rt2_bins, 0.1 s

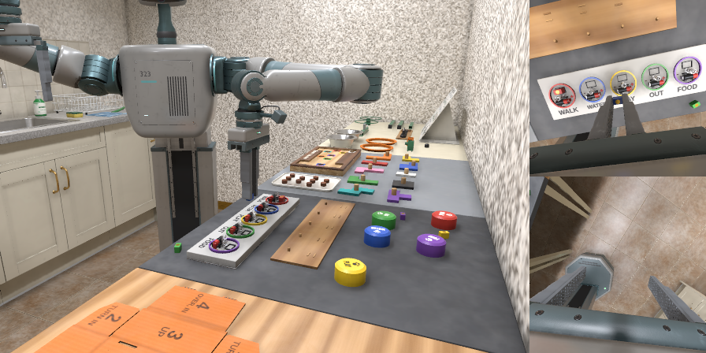R 441 -279 316, 0 0 -100, 0 -100 0, 128. L 489 284 83, 1 -1 -100, 90 -44 1, 19. Base. Camera 1416 322 387, -96 0 -27, 0 100 0

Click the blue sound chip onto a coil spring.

0 128 128 128 128 128 128 0 121 137 126 128 128 130 255 128 128 128
